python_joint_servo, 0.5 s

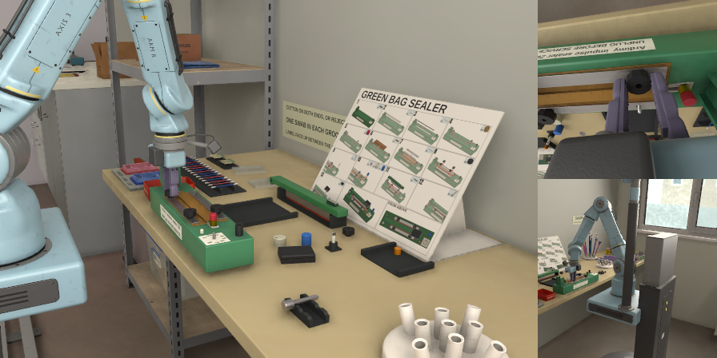R joints 19 28 37 137 -48 30 -141, 393 67 82, 0 0 -100, -10 99 0, 23. Torso joints 457. Base. Camera 79 -977 417, 44 85 -28, 89 -46 0
arm.servo_j([0.334, 0.482, 0.650, 2.395, -0.845, 0.522, -2.457])
arm.gripper.move(0.023)
torso.move(0.457)
base.move(0.000, 0.000, 0.000)

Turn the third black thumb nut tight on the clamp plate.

arm.servo_j([0.109, 0.420, 0.389, 2.426, -0.560, 0.410, -1.617])
arm.gripper.move(0.000)
